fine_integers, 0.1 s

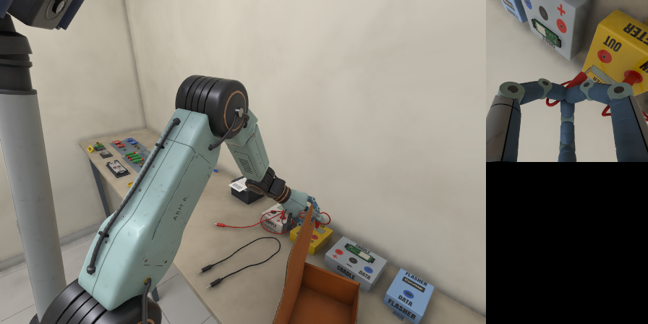R 583 5 120, 59 -54 -61, 37 84 -39, 1, tips 0 -9 132, 5 3 129, -9 6 132. Base. Camera -26 -288 629, 61 67 -43, 74 -67 1
58317,476,12043,2678,22944,-6719,105,0,-913,13209,510,340,12901,-854,578,13188,0,0,0

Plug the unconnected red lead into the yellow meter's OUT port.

58377,520,11451,2969,22863,-6906,46,0,-391,12866,267,119,12755,-238,179,12725,4,18,0
